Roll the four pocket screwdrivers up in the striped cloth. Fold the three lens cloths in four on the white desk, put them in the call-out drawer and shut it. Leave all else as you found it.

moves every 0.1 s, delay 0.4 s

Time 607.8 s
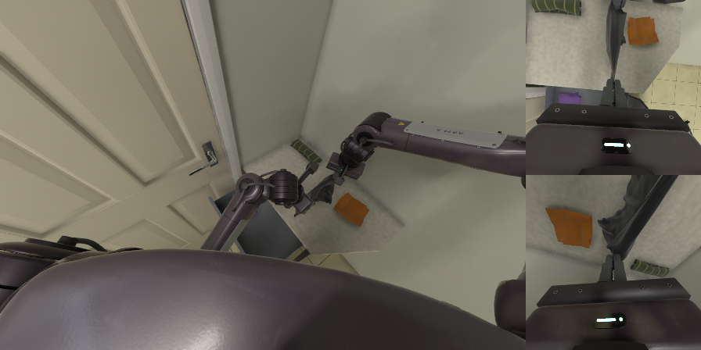C558 R574649344508598517412499547002e609546281 L535637315540587529559500419002e455622248 E509557

hold
hold
hold
hold
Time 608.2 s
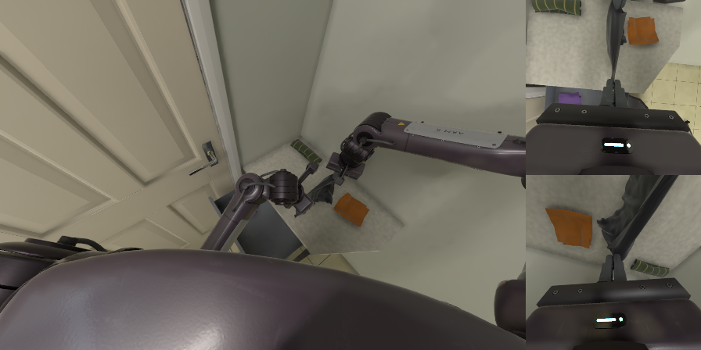C558 R574649344508598517412499547002e609546281 L534637315540587529559500419002e455622248 E509557

hold
hold
hold
hold
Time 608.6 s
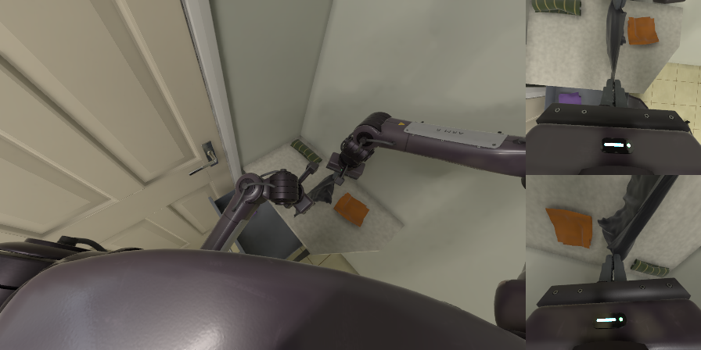C558 R574649344508598517412499547002e609546281 L534637315540587529559500419002e455622248 E509557

hold
R500504500 L498502499
R500508499 L498506499
R500510499 L498508499
R500509500 L498508499
R498508503 L495507503
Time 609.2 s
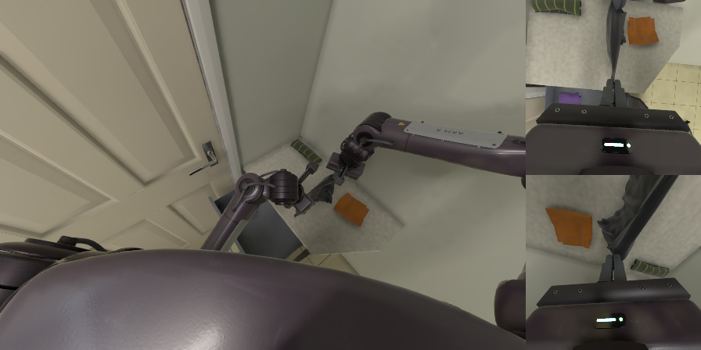C558 R574649344508598517412499547002e609546281 L534637315540587529559500419002e455622248 E509557

R495508506 L493506506500500501500
R493508509 L491507508
R493508510 L491507509500501501500
R493510510501501500500 L490509510499501501500
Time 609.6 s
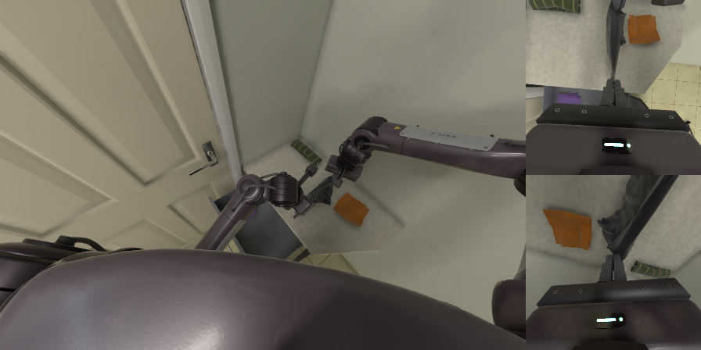C558 R574653344508598517412499547002e609548282 L535640315540587529559500419002e450623251 E509557

R493512510502501500500 L490512510
R492514510503501500500 L489513510499500502500
R492514511 L489513511
R492513511502500501500 L489513511500501502500
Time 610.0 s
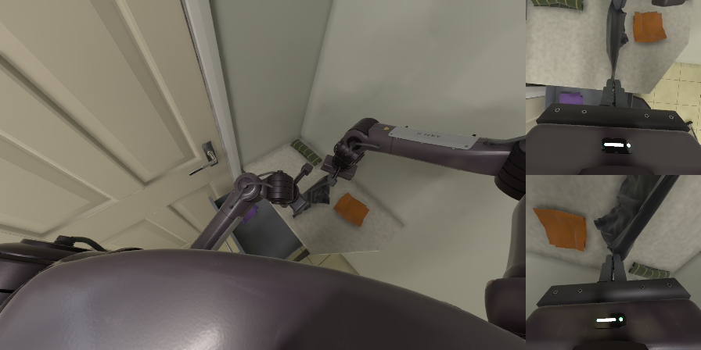C558 R571657347508598517412499547002e605551285 L532643319539587529559500419002e449623252 E509557

R492513511502500501500 L488513512500501502500
R493513511 L489513512499500501500
R493513511502501500500 L490513511499500501500
R493513511503501501500 L489513510499501502500
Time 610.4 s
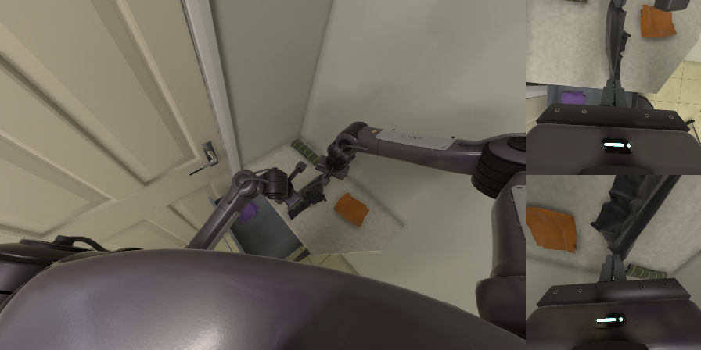C558 R568663352507598519412498547002e600555288 L529649324538589527559500420002e447623255 E509557

R492514510 L489512510499501502500
R493513510502500501500 L490512510
R493513510502500501500 L490513511499500502500
R493514510502501501500 L489513511
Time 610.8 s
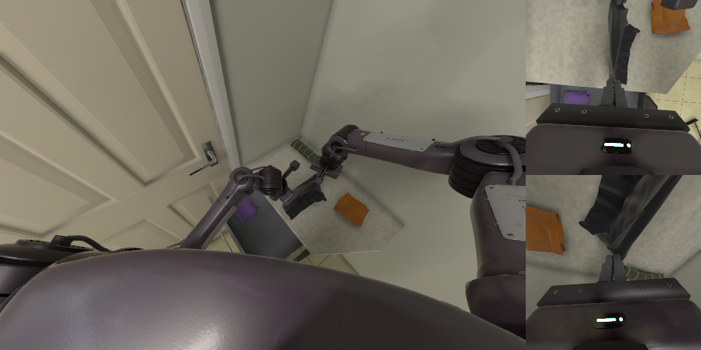C558 R564669357506598520412496547002e595559291 L525655329536590526559500420002e444622258 E509557

R493514510502501500500 L490512511499501502500
R493513510503501500500 L490513510
R493513510503500501500 L490513510499500502500
R493513509502500501500 L490512510
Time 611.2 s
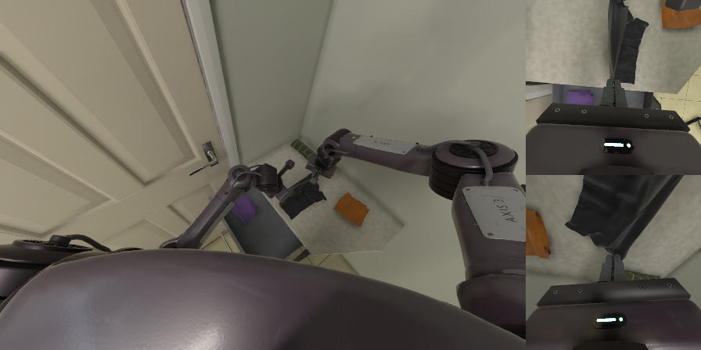C558 R561674362503597523411492546002e590564293 L521661334534591524559500419002e443621261 E509557

R494512509 L490511510500501501500
R497508505501501500500 L493507506500501501500
hold
hold
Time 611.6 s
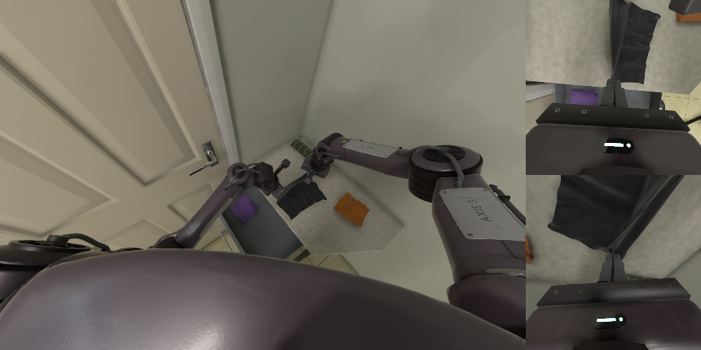C558 R557681367502597525411490545002e584569294 L518668338531592523559500419002e441621264 E509557

R502499498501501500500
hold
hold
hold
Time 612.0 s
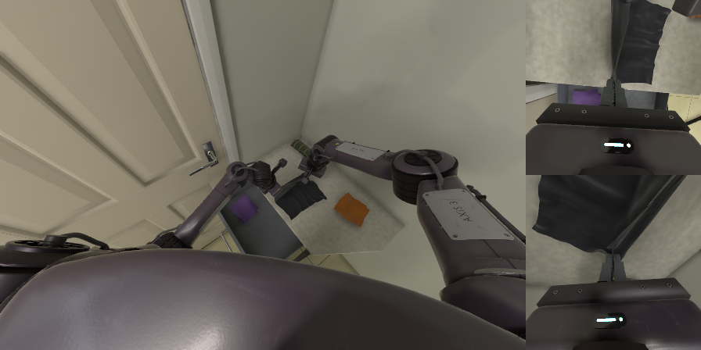C558 R556684369501597526411489545002e579572295 L516671341531593522559500419002e440620266 E509557

R501499499
Re499501503 Le504506505
R502499499e502503503 Le507512504
Re504506502 Le511515502
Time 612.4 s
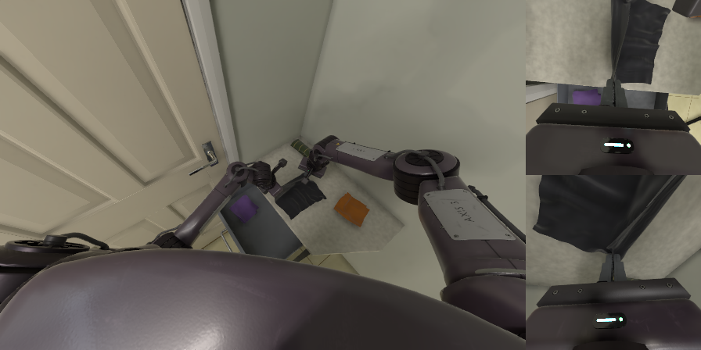C558 R555684369501596527411488545002e579572295 L516671341530593522559500419002e440620266 E509557

Re505507501 L499497499e515516501
Re505508501 Le518518500
Re505508501 Le520518500
Re504508501 Le522517500
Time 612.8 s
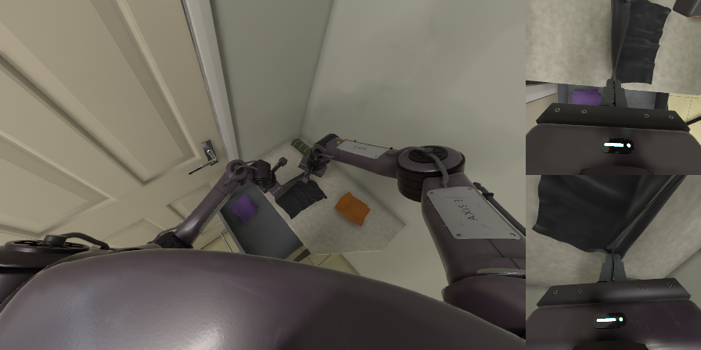C558 R555681369501596527411488545002e581569296 L515668341530593523559500419002e441620267 E509557

Re503508500 L498499500e522514500
Re502507500 Le520511500
R501500499 Le515507501
hold
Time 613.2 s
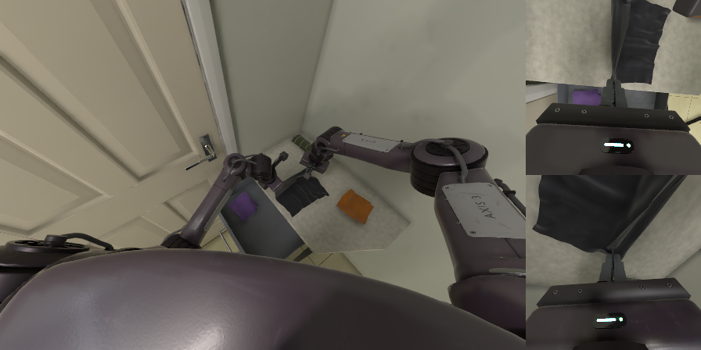C558 R555674369501596527411488545002e584564296 L516660341531593522559500419002e447620265 E509557

hold
hold
hold
R500503503502501500500 L496504503500500502500
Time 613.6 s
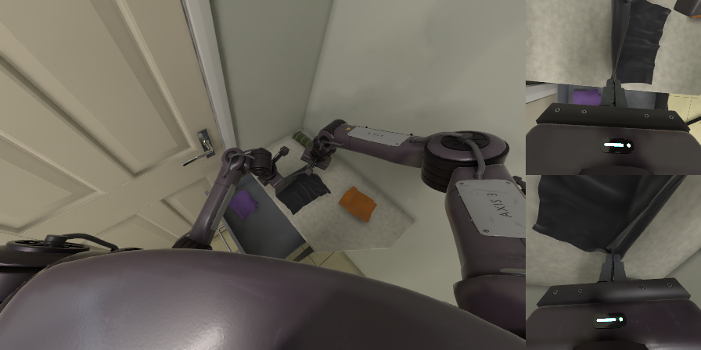C558 R555668369501596527411488545002e586561295 L515654341531593523559500419002e455620264 E509557

R498506506503500501500 L493509507501500504500
R496508506503500502500 L491511509502499504500
R496508507503500502500 L490511509502499504500
R496508507503500502500 L491510509501499504500
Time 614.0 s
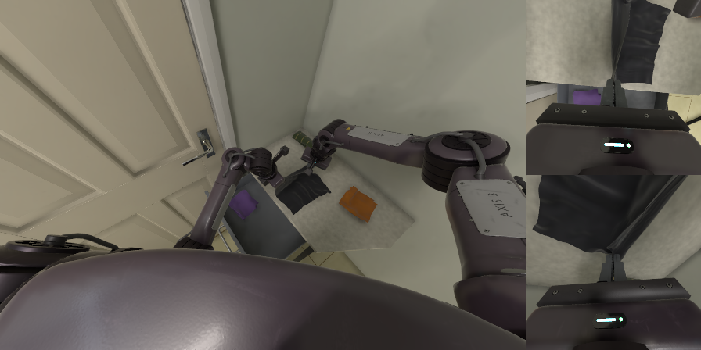C558 R555668370501596527411488545002e587561295 L515654342530593522559500419002e455620264 E509557

R496508506503501502500 L491510509501499504500
R497508506503501502500 L492511508502500504500
R497507507503500501500 L492511509502500504500
R496506505502500502500 L490511510501499503500
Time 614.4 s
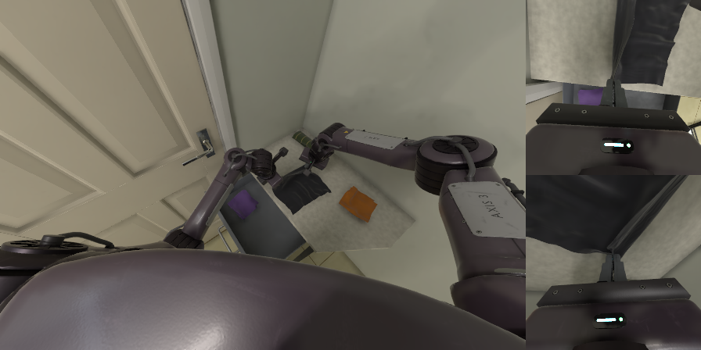C558 R553671373498595531411484543002e585563295 L512659345524594525560506421002e448619268 E509557

R497506504501501502500 L489511511501499503500
R497505504500501502500 L490512511501500503500
R497505504500501503500 L490512511501500503500
R497505504500501503500 L490512511501500503500
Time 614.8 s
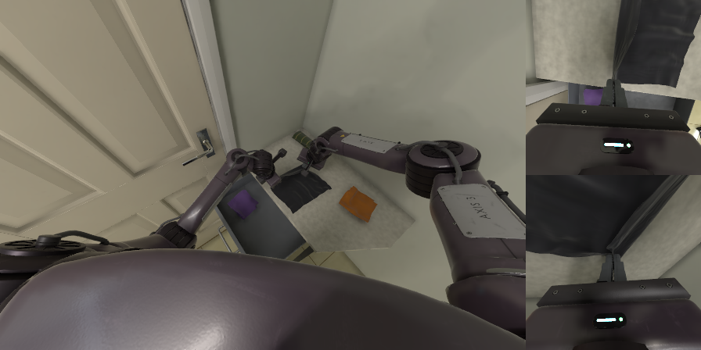C558 R551675376495594534411480542002e583567296 L510665350519595527561510422002e442618273 E509557

R497505504500500502500 L489512511501500503500
R496504504500500502500 L489512512501500503500
R497504503500500502500 L490511511501500503500
L493506507
